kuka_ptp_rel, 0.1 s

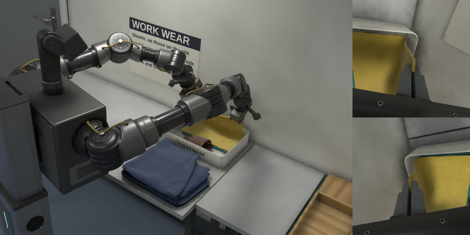R joints 101 12 -124 46 -41 23 35, 804 -193 889, 44 23 -87, -86 -18 -49, 3. L joints 104 -7 -125 51 -52 7 76, 759 30 888, 51 -3 -86, 85 18 49, 3. Torso joints 625. Base. Camera -452 -1090 1847, 59 61 -54, 74 -67 5

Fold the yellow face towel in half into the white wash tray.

R: PTP_REL {A1 -0.38, A2 1.08, A3 0.65, A4 2.12, A5 0.50, A6 -1.93, A7 0.32}
R: GRIP(0.0)
L: PTP_REL {A1 -0.55, A2 0.52, A3 0.32, A4 1.56, A5 0.36, A6 -1.81, A7 0.74}
L: GRIP(0.0)
